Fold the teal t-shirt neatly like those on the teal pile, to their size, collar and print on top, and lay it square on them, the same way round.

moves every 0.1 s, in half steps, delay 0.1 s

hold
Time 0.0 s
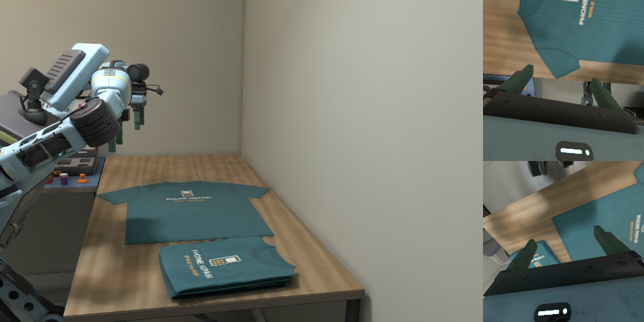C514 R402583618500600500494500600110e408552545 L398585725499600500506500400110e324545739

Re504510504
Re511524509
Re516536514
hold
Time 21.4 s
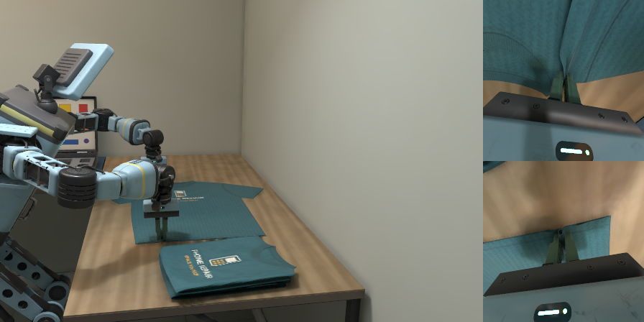C514 R438658611500600500402500478008e393596549 L405658761500600500402499478006e339591799

L498510500500500502500
L498508500
R498504498500500500500 L498504502
R498498498 L498498502500500498500
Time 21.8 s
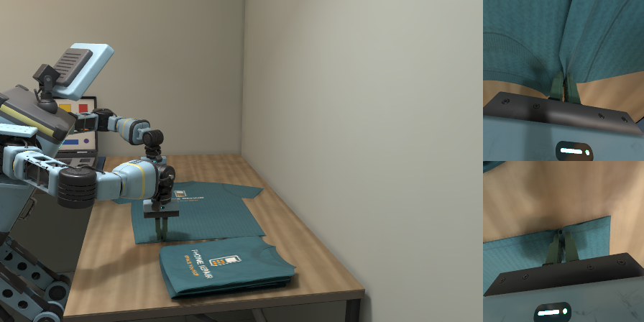C514 R438658611500600500402500478008e393596549 L405658761500600500402500478005e339591800

R500486498502500496500 L498486500502500496500
R498474500501500494500 L498474500501500494500
R498460500503500492495 L498458500503500492500
R498450498503500490500 L498450500503500490500
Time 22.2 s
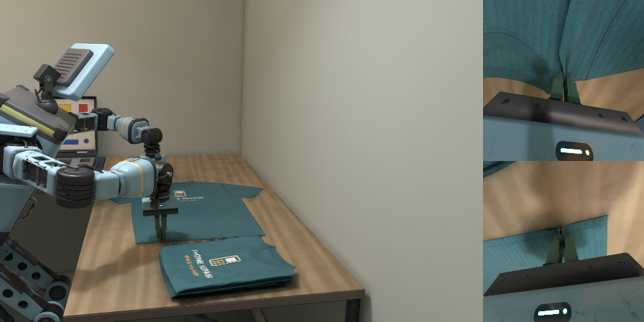C514 R438655611503600501402503478007e392595548 L404656761502600500402502478005e338590800

R498446498503500488500 L498446498503500488500
R498446498503500488500 L496446500503500488500
R500446498503500488500 L498444500503500488500
R500446498503500488500 L498446500503500488500e483478506
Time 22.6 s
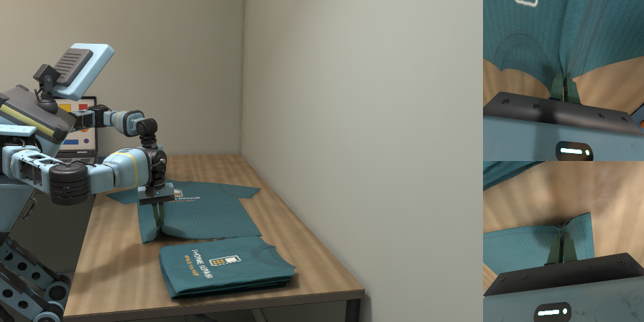C514 R438643610511599503403512478004e389592544 L404644761511599502403511479005e333586802

R498446500503500488500 L498446500503500488500e483476506
R498446500503500488500 L498446500503500488500
R498448498503500490500e491478493 L498446500503500488500
R498446498503500490500 L498446500503500488500
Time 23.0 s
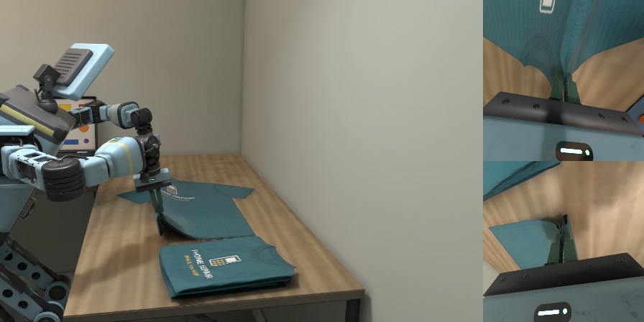C514 R437632610520598505405521479004e387588542 L403632761520598504404521479005e329582803

R498446498503502488500 L498446500503500490500
R498448500501500488500 L498448500503500490500
R500456500501500490500 L498454500501500490500
R500464500501500492500 L498464500501500492500
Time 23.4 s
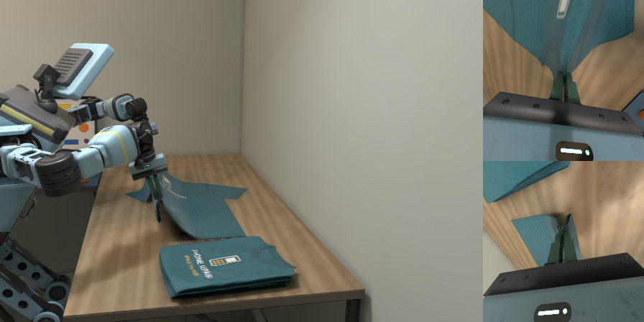C514 R437620610529596507407529479004e385584540 L403621761528596506407529480005e327579804

R498476498501500494500 L500476500501500494500
R500486498 L500486500
hold
hold
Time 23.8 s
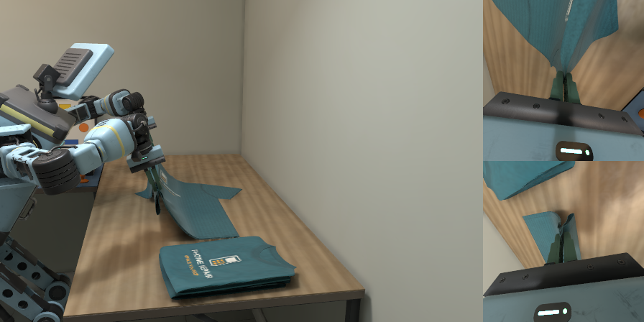C514 R436614610533594508408534480004e384583540 L403615761533594507408533480005e325578804

R500500500
hold
hold
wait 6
R500498500 L500498500502500498500
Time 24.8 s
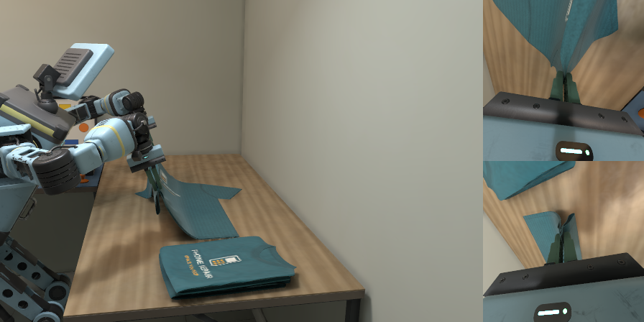C514 R436614610533594508408533480004e384583540 L403615761532594507408533480005e325578804

R500494500500500498500 L500494500
R500490500502500496500 L498490500500498496500
R498486500502500496500 L498486500500498496500
R498480498502500496500 L498480500502500496500
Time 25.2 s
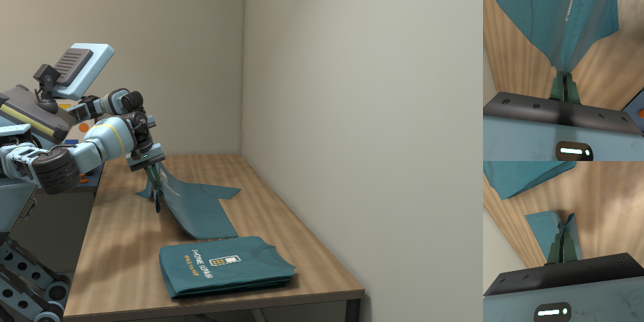C514 R436613610534594508409535480004e384582540 L403614761534594507409535479005e325578804

R498474498501500494500 L498474500501500494500
R500470498501500492500 L498468500501500492500
R498464498501500492500 L496464500503500492500
R498460498501500490500 L496460498503500490500
